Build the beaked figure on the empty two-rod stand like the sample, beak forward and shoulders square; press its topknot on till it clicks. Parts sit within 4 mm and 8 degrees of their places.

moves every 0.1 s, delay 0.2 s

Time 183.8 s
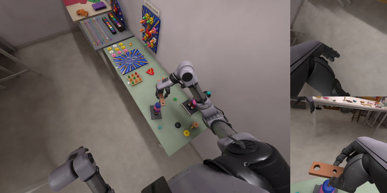C566 R527645315502593463400505507013t516526624i522563626m505545563r488543556l472540551e596636277 L416665222492590457543464417096t515512623i526395624m505394625r484394622l460398603e470651168 E472566

hold
hold
R500502501500499501500
R500503501500498501500
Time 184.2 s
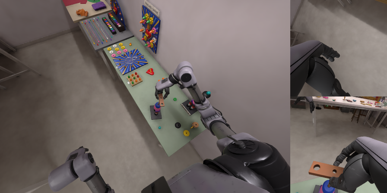C566 R527645315502593463400505507014t516525624i522563626m505545563r488543556l472541551e595637276 L416665222492590457543464417096t515512623i526395624m505394625r484394622l460398603e470651168 E472566

R499504500500498500500
R499505500
R500507500
R501509500
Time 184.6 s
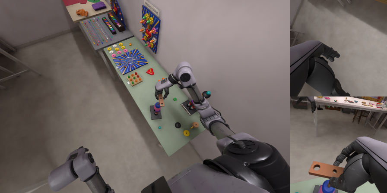C566 R527647315502593463400504505014t516525624i522563626m505545563r488543556l472541551e594637276 L416665222492590457543464417096t515512623i526395624m505394625r484394622l460398603e470651168 E472566

R500513500
R499518500
R500525500
R500530500
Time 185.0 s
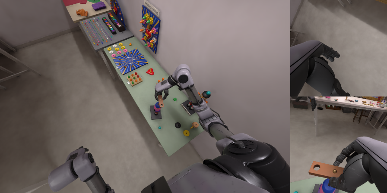C566 R527651315502593463400504505014t516525624i522563626m505545563r488543556l472541551e593639274 L416665222492590457543464417096t515512623i526395624m505394625r484394622l460398603e470651168 E472566

R500532500
R500532500
R500527500m500500501
R500520500
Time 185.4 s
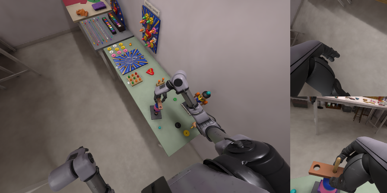C566 R527665315502593463400504505014t516525624i522563626m505545563r488543556l472541551e589643268 L416665222492590457543464417096t515512623i526395624m505394625r484394622l460398603e470651168 E472566

R500511500
hold
hold
hold
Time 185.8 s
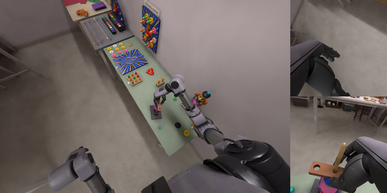C566 R527672315502593463400504505014t516525624i522563626m505545564r488543556l472541551e587645265 L416665222492590457543464417096t515512623i526395624m505394625r484394622l460398603e470651168 E472566

R500501500t501505499i500494498
Rt500502500i500498500
R500501501t500499500i500501500
hold
Rt500499500i500501500
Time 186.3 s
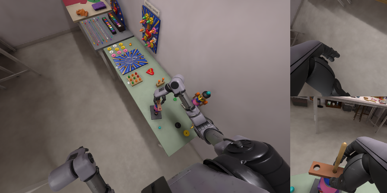C566 R527672315502593463400504505015t515525625i522564626m505545564r488543556l472541551e586645264 L416665222492590457543464417096t515512623i526395624m505394625r484394622l460398603e470651168 E472566

Rt500499500i500501500
Rt500497500i500503500
R500499501t500494500i501508500m500499503r500499503l500499503
R499495508t500491500i501511500m500500506r500499505l500499504
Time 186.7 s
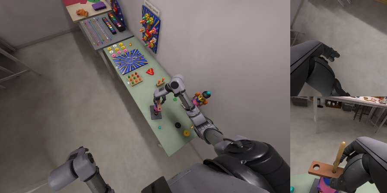C566 R527672315502593463400504505017t515523625i522566626m505545564r488543556l472541551e586645265 L416665222492590457543464417096t515512623i526395624m505394625r484394622l460398603e470651168 E472566

R498490517t500489500i501512500m500500506r500499505l500499504
R501487524t500489500i501511500m500500506r500499505l500499504
R506487525m500499505r500499505l500499504
R517490516t500497500r500499504l500499503
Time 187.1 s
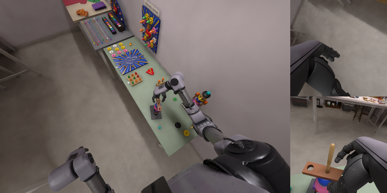C566 R526669320502593463400504505034t515513625i523578626m505544570r488542561l473539555e585644268 L416665222492590457543464417096t515512623i526395624m505394625r484394622l460398603e470651168 E472566

R528493506501500500500l500499502
R539497494502500500500t500501500
R544499485
R542500474501500501500
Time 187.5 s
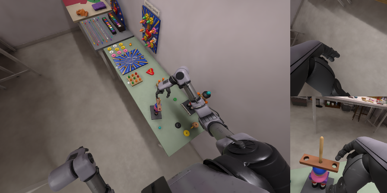C566 R535665326502593464400504505041t515508625i524584626m505543574r489540566l473538559e592638275 L416665222492590457543464417096t515512623i526395624m505394625r484394622l460398603e470651168 E472566

R535500466501500501500
R525500459501499501500
R517501455501499501500
R510509456
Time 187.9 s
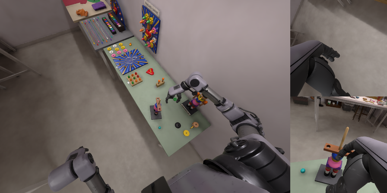C566 R552665314502594467400504505040t515509625i524584626m505543574r489540566l473538559e623621269 L416665222492590457543464417096t515512623i526395624m505394625r484394622l460398603e470651168 E472566

R506518461501500501500
R503529471
R502535482501499500500
R500534490
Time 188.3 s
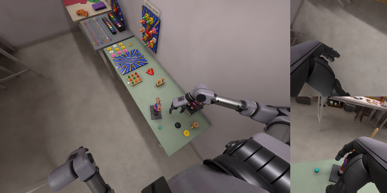C566 R557671296502595468400503503040t515509625i524584626m505543574r489540566l473538559e640595267 L416665222492590457543464417096t515512623i526395624m505394625r484394622l460398603e470651168 E472566

R501525496501500500500
R501513500
hold
hold
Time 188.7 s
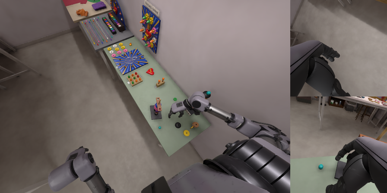C566 R557684292501595469400502503040t515509625i524584626m505543574r489540566l473538559e635614253 L416664223492590457543464417096t515512623i526395624m505394625r484394622l460398603e470651168 E472566

hold
B496500500
R500500500 B483501498
B469502497
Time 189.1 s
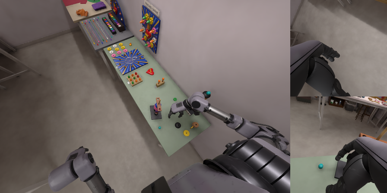C566 R557684292501595470400503503040t515509625i524584626m505543574r489540566l473538559e634616252 L416665222492590457543464417096t515512623i526395624m505394625r484394622l460398603e470651168 E472566

B461502496
B464502497
B477501498
hold
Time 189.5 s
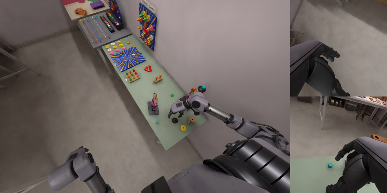C566 R555685289501595469400503504040t515509625i524584626m505543574r489540566l473538559e631617250 L413666221492590457542464417096t515512623i526395624m505394625r484394622l460398603e465652168 E472566

hold
hold
hold
hold
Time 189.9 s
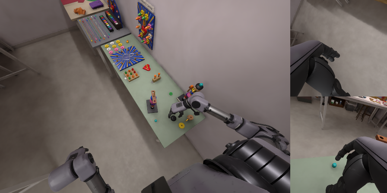C566 R557685292501595470400503504040t515509625i524584626m505543574r489540566l473538559e634617251 L415666223492590457543464417096t515512623i526395624m505394625r484394622l460398603e470653168 E472566

hold
R506506498
R513514496
R521522494500501500500
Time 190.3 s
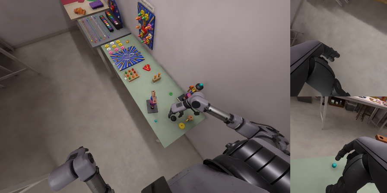C566 R557686292501595470400503504040t515509625i524584626m505543574r489540566l473538559e634617251 L415666223492590457543464417096t515512623i526395624m505394625r484394622l460398603e470653168 E472566

R526528492
R530532490500502500500
R531534490
R531534490500501500500
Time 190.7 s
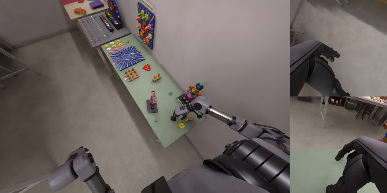C566 R567696289501595469400502505040t515509625i524584626m505543574r489540566l473538559e636615249 L416666223492590457543464417096t515512623i526395624m505394625r484394622l460398603e469653168 E472566

R530534490500501500500
R529532490501502499500
R527530492
R523524494500501500500
